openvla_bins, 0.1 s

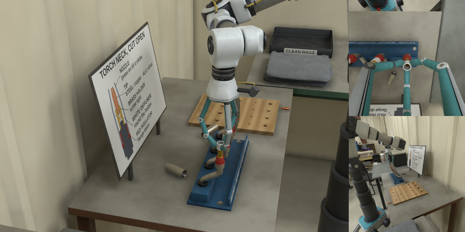R 128 77 1275, 2 88 48, -72 34 -61, 16, tips 0 -14 199, 13 7 199, -13 8 199. Base. Camera 869, -2 -88 -48

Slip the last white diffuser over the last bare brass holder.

129 130 129 128 128 128 1 128 128 128 128 128 128 128 128 128 128 128 128
